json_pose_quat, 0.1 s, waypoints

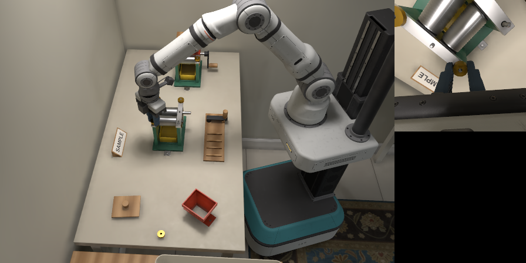R 639 -84 142, -1 0 -100, -49 87 1, 22. Base. Camera 710 800 1142, -16 -61 -77, -96 26 -1
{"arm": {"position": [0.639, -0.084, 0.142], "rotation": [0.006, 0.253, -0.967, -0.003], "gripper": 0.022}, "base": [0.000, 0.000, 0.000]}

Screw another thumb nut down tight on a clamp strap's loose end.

{"arm": {"position": [0.640, -0.085, 0.143], "rotation": [0.007, 0.249, -0.969, -0.002], "gripper": 0.034}}
